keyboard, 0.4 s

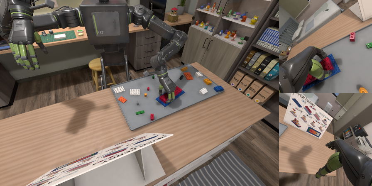R -398 275 465, 0 100 0, 17 0 -99, 96, tips 15 -12 123, 21 106 124, 4 106 125, -13 107 122, -28 104 102. L 158 561 516, -1 100 -1, -64 1 77, 42, tips 15 -17 124, 24 -74 125, 6 -74 125, -10 -42 56, -22 -42 51. Base. Camera 1390, 1 71 70, 100 -1 0

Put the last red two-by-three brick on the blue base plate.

R> d1 s1 L> d1 r8 s1 z15 thumb -2 28 3 index 1 -18 2 middle 0 -19 2 ring 0 1 2
